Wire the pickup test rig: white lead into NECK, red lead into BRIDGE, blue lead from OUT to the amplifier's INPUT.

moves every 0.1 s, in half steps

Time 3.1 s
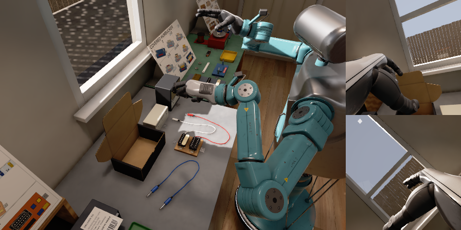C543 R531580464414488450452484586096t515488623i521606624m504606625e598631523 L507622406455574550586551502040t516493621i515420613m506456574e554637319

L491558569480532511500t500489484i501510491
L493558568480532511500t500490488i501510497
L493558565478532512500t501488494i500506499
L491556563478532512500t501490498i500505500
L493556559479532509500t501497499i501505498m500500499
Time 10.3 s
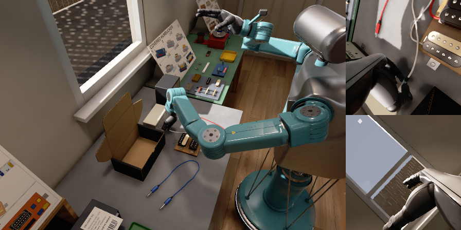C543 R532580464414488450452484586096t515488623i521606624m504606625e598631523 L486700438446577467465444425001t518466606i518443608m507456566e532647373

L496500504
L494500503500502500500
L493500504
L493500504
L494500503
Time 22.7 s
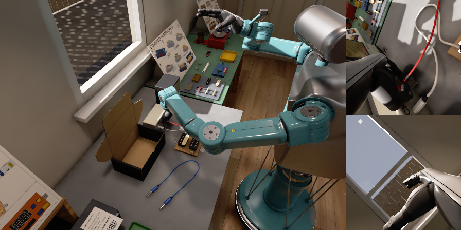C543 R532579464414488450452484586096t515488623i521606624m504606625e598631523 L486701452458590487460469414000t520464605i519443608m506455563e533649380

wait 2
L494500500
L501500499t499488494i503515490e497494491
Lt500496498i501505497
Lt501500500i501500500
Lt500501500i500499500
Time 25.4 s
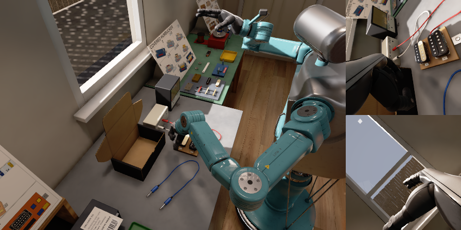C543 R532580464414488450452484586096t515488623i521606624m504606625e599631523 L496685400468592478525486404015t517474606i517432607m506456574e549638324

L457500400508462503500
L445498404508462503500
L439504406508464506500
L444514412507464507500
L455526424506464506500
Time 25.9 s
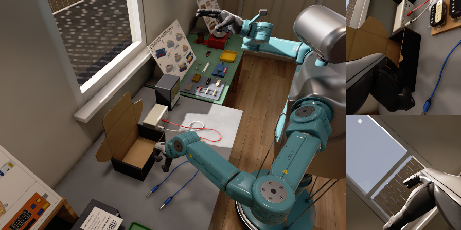C543 R531580464414488450452484586096t515488623i521606624m504606625e599631523 L483686375472593475556495417015t517474606i517432607m506456574e558632315

L470542440506466506500
L486552456506472506500
L495546472503480506500
L498532483501488504500
L500514494501494501500
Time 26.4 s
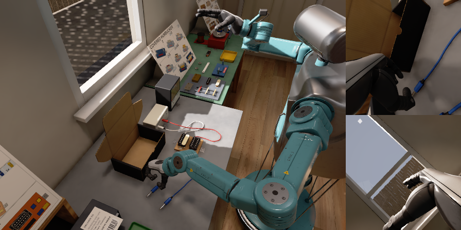C543 R532580464414488450452484586096t515488623i521606624m504606625e598631523 L479697364474593473573501432015t517474606i517432607m506456574e560632314

hold
hold
hold
L499520499
L499540499497502500500
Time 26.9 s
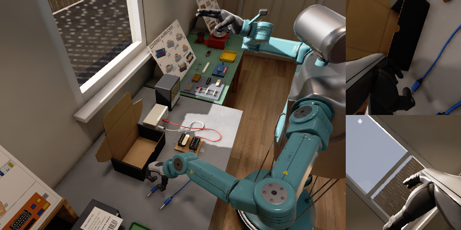C543 R532580464414488450452484586096t515488623i521606624m504606625e598631523 L479700363474593473574500432015t517474606i517432607m506456574e560633314

L499550499
L499546501t500497500i500502500
L500536500t500495500i500505500
L500526500
L500514500i500505500
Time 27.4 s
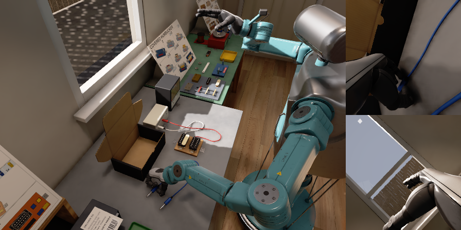C543 R532580464414488450452484586096t515488623i521606624m504606625e598631523 L478709364474592472573500432009t517470606i518436607m506456574e558637316

Li500504501
Lt500498500i500504501
Lt501498500i501504501
Lt501497500i501505500
Lt500497500i500505500
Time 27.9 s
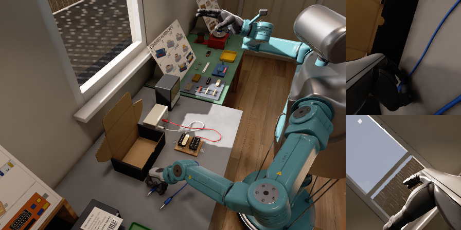C543 R532580464414488450452484586096t515488623i521606624m504606625e599631523 L478709364474592473573501432003t518467607i519441607m506456574e558637316

Lt500501500i499500500
Lt500499499i500501499m500500499
Lt501497498i501503498m500500497
Lt501496498i501505498
Lm500500497
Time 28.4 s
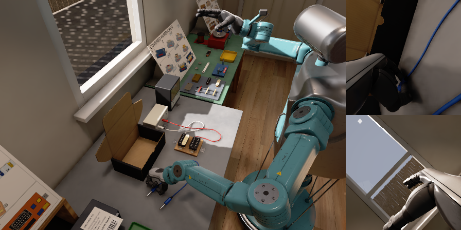C543 R532580464414488450452484586096t515488623i521606624m504606625e598631523 L478709364474593472573500432002t518466605i519441607m506456571e558637316

Lt501496499m500500497
Li501505499m500500497
L503492500499502499500m500500497
L503472503499506499500t500495498m500500497
L501442507499510499500t500496498m500500497
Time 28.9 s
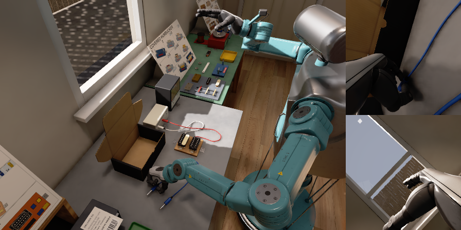C543 R531580464414488450452484586096t515488623i521606624m504606625e598631523 L479705364474593473571499430002t518466606i519442608m506456566e558636315

L501420510497514497500t500497499i500503499m500500497
L507414521496518496500t500498499i500502499m500499499
L515420539494524497500m500500501
L522438561494528497500i500503499
L529464583493530496500
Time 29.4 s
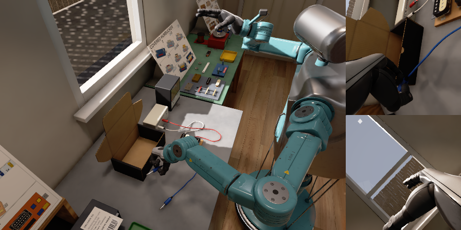C543 R532579464414488450452484586096t515488623i521606624m504606625e598631523 L482686375471592474555495417002t518466606i518442608m506456566e559632315

L533484598492532497500m500500501e465518530
L535496604492532497500
L537498603492532497500
L537500603492532497500
L537500603493532498500
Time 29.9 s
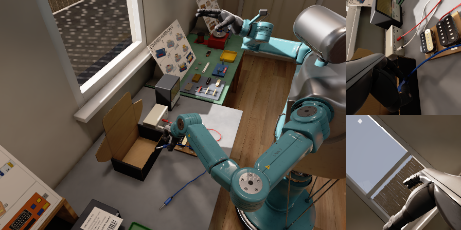C543 R532580464414488450452484586096t515488623i521606624m504606625e598631523 L491685402466591476529486405002t518466606i518442608m506456566e548638326

L537500603493532498500
L537500603493532498500
L537500603492532497500
L537500603492532497500
L537502603493532498500
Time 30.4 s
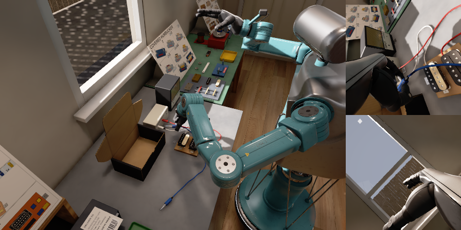C543 R531580464414488450452484586096t515488623i521606624m504606625e598631523 L500685429461590480500479402002t518466606i518442608m506456566e537645345

L537502603493532498500e472504590
L536504601493532498500
L526516597493532498500i501504498
L509540585492532500500
L491558563493530501500t500497499i501505497m500500499
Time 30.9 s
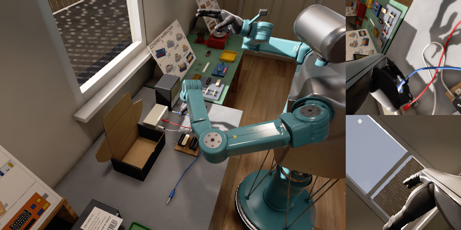C543 R531580464414488450452484586096t515488623i521606624m504606625e599631523 L506691454457589486471471409002t518466606i519442608m506456566e532647369

L479566542496524501500m500499498
L473554523499516501500t500496498i501505497
L471534516499510501500t500495498i501506497m500499498
L477514511
hold
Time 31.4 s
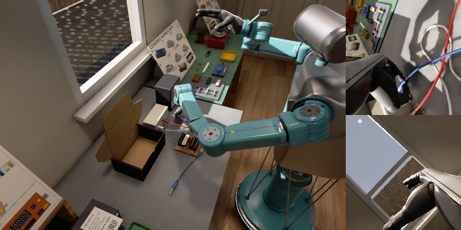C543 R531580464414488450452484586096t515488623i521606624m504606625e598631523 L500701459455589488462469413003t517466606i518442608m506455563e533650379

L499500501t501496498i501505497m500500499
L500500500t501498499i501503498
Lt500498499m500501501
Lm500501503
L499500501499498496500
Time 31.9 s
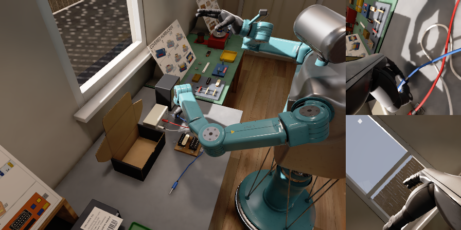C543 R532580464414488450452484586096t515488623i521606624m504606625e599631523 L500701460455589488462469413003t518466606i519442607m506456565e533651379

L497500503496498493500m500500502
L494500503497498494500
L493500504
L491500503
L490500504
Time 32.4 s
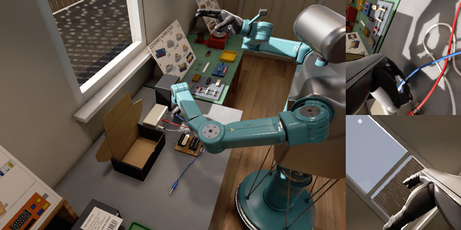C543 R532580464414488450452484586096t515488623i521606624m504606625e599631523 L498701460459590487462470413003t518467606i519442607m506456566e533650381

L491500503
L494500503
L496500501
L499500501
hold
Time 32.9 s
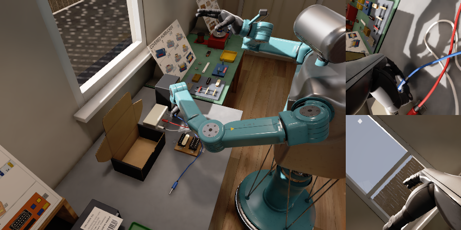C543 R531580464414488450452484586096t515488623i521606624m504606625e599631523 L497701461459590487462470413003t518467606i519442607m506456566e533650383

hold
Lt500497499m500500501
Lt501494498i501506497
Lt501492496i501508495m500500499
L499500501m500500497
L494500503t501492496i502509496
L487498504i502509496m500499498
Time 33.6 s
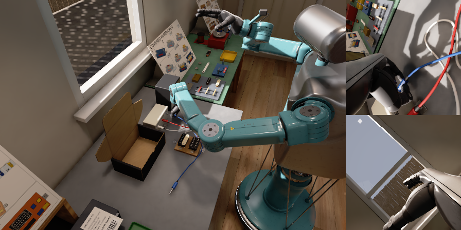C543 R532580464414488450452484586096t515488623i521606624m504606625e599631523 L496701461459590487462470413002t518466606i519442607m506456564e533650383

L486498505
L484500507t500491496i501509495
L481500507t500489495i501511494m500500499
L480498505t500487494i501513492
L480498505t500485493i502514491
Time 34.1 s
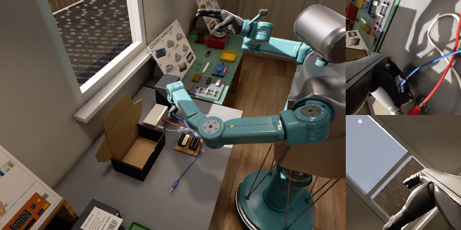C543 R532579464414488450452484586096t515488623i521606624m504606625e599631523 L494701462459590487461470413002t519466606i520443608m506455563e533649386

L477498505t500484491i502516489
L476498506t500482490i501517489
L473498506
L480498505
L484496504i504517488
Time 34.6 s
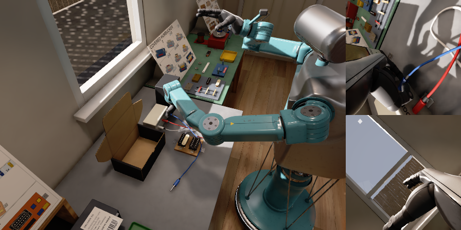C543 R532579464414488450452484586096t515488623i521606624m504606625e599631523 L491701463459590487461469413001t519465606i518443608m506455563e534648390

hold
hold
hold
L494498500
L501500499t500486493i503513492
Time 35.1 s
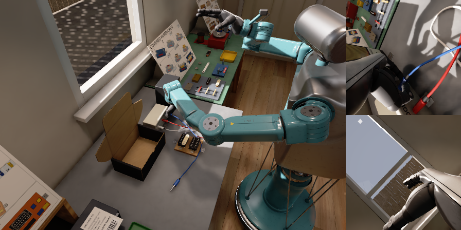C543 R532579464414488450452484586096t515488623i521606624m504606625e599631523 L491701463458590487461469413001t520465605i518443608m506455563e534648389

L501500499t500495498i501505498
Lt500501500i501500500
Lt501501500i500499500
Lt501502500i500498500
Lt500503500i499498499
Lt499506501i499493499m500501502
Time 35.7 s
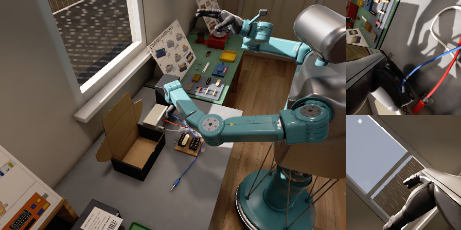C543 R531580464414488450452484586096t515488623i521606624m504606625e599631523 L491701463459590487462470413006t520468606i518440608m506455563e534649389

Lt498509501i499491499m500501506
Lt498505500i499493500
Lt498501500m500500506
L504488499500498500500m500500506
L511466495500494500500
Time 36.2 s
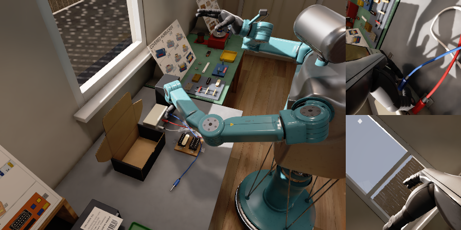C543 R531580464414488450452484586096t515488623i521606624m504606625e599631523 L491700463459590487462470413016t517474607i517431608m506456571e533648388

L522446482503486500500i500501500m500500503e487478460
L533438466506478500500
L538448442507472499500
L539472416507466499500
L538492401507464499500
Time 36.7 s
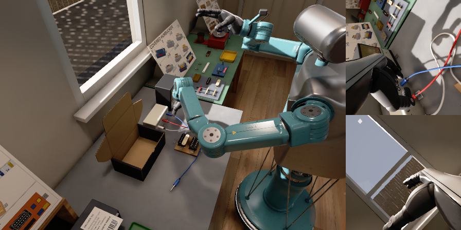C543 R532580464414488450452484586096t515488623i521606624m504606625e599631523 L499688451461590482482474405015t517474607i517432608m506456574e531645370

L537498396509462497500
L534500396509462497500
L531502396508462500500
L527502397508462500500
L518500400507462499500
